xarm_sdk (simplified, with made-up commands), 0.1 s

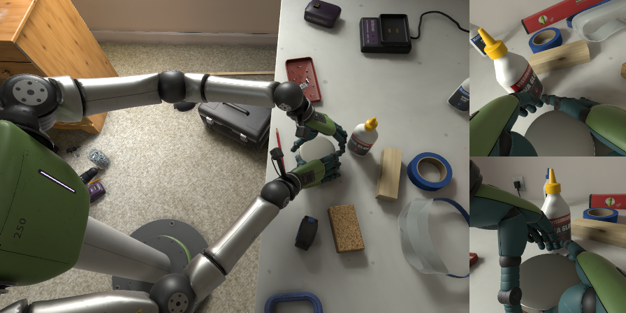R 688 226 22, 4 71 -71, 99 6 11, 96, tips 17 20 127, 27 144 97, 2 125 119, -15 133 108, -39 125 83. L 716 241 47, -6 -24 -97, -100 -5 7, 96, tips 14 24 117, 21 -117 117, 4 -118 119, -13 -118 115, -28 -115 95. Camera 547 -175 903, -8 42 -90, 100 -1 -9
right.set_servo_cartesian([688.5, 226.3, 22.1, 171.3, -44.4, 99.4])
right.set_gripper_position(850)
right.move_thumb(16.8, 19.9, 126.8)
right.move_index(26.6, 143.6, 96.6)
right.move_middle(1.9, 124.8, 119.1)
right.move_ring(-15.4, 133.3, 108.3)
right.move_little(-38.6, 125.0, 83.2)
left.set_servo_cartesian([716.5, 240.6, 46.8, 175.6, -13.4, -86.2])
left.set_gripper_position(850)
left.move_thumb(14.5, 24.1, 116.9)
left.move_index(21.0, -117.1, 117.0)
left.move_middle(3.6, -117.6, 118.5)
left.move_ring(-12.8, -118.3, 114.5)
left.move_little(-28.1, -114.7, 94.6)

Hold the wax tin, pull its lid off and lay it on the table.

right.set_servo_cartesian([688.7, 226.4, 22.3, 170.9, -44.2, 99.7])
right.set_gripper_position(745)
right.move_thumb(16.6, 40.3, 125.3)
right.move_index(26.5, 143.2, 96.8)
right.move_middle(4.7, 103.5, 125.1)
right.move_ring(-15.4, 133.5, 108.2)
right.move_little(-38.7, 125.2, 83.2)
left.set_servo_cartesian([714.8, 241.3, 40.9, 178.4, -13.6, -87.8])
left.move_thumb(14.9, 23.7, 116.4)
left.move_index(21.0, -117.2, 116.9)
left.move_middle(3.7, -117.6, 118.5)
left.move_ring(-12.8, -118.5, 114.5)
left.move_little(-28.1, -115.2, 94.4)
